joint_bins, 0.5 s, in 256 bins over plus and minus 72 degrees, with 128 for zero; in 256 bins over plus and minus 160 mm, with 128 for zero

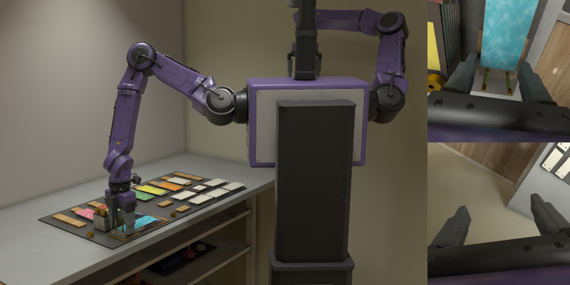R joints 142 19 60 82 102 112 -167, 483 -75 461, 0 0 -100, 0 100 0, 94. L joints 144 49 -73 121 86 -26 -9, 67 563 36, 0 0 -100, -63 -78 0, 65. Torso joints 825. Base. Camera -1448 280 678, 97 -1 -24, -1 -100 -1

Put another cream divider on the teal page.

128 128 128 128 128 128 128 255 128 119 124 133 123 121 137 174 128 128 128 128
